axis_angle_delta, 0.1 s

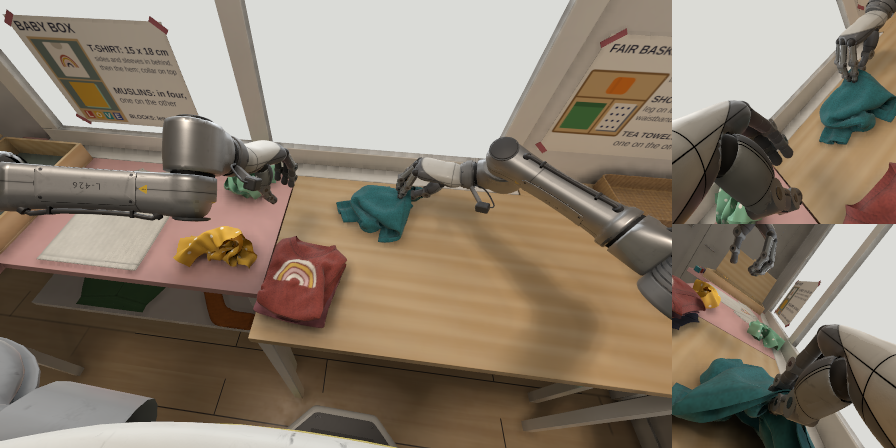R 693 -84 925, 11 49 -87, 20 84 50, 0, tips 17 40 135, 25 55 136, 10 58 137, -11 52 132. L 558 196 1032, 10 -7 -99, -93 35 -12, 36, tips 14 -25 134, 25 -77 135, 6 -77 135, -11 -78 131. Base. Head 9 52. Camera 131 12 1485, 61 9 -79, 15 -99 0

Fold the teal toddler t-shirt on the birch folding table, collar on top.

right position: -0.1 -2.4 0.5; rotation: -0.49 0.08 -0.87 1.7; gripper: 0.0; thumb: 0.7 4.7 -2.7; index: -0.8 -2.7 -1.4; middle: -0.4 -1.6 -0.9; ring: 0.0 -0.1 -0.1
left position: 0.0 0.0 0.0; rotation: 0.95 0.30 0.10 0.1; gripper: 3.6; thumb: 0.0 0.0 -0.1; index: 0.0 0.0 0.0; middle: 0.1 0.0 0.0
base: 0.0 0.0 0.0
